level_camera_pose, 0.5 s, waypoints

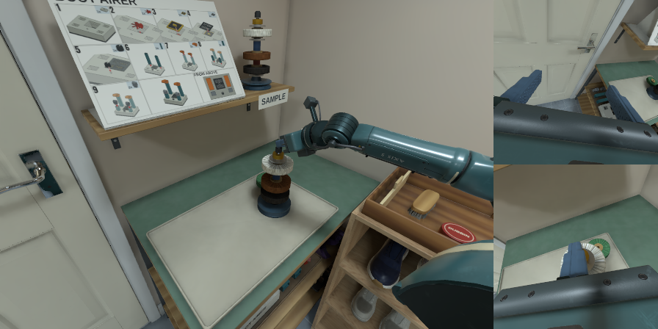R 102 291 583, -47 50 72, 84 0 55, 0. L -530 126 9, -24 47 85, 95 -6 30, 110. Base. Head -27 32. Camera 554, 0 53 85, 100 0 0
R525573396453550572584500555000 L368531252476547585595494530110 B500500500 E500500

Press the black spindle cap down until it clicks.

R526577396454555570584500554000 L368531253476548585595495530110
